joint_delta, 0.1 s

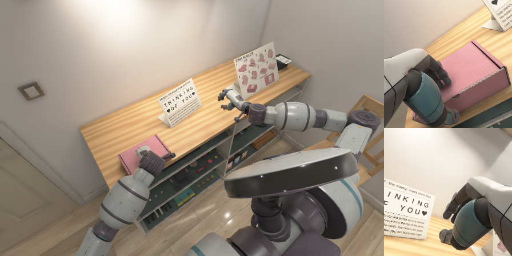R joints 47 83 -27 130 2 -49 93, 711 -407 1041, 67 3 -74, 73 -21 65, 24, tips 21 36 153, 29 80 155, 6 80 154. L joints 82 47 -58 128 31 -90 64, 679 124 938, 13 0 -99, -99 1 -13, 59, tips 21 -19 153, 30 -98 155, 6 -99 154. Torso joints 413. Base. Camera 97 266 1839, 53 -39 -75, -60 -80 -1

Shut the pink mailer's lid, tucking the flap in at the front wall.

R500500500500500500500501t500500500i500500500m501501501 L503499502500504496499497t500498500i500503500m500502500 B500500500
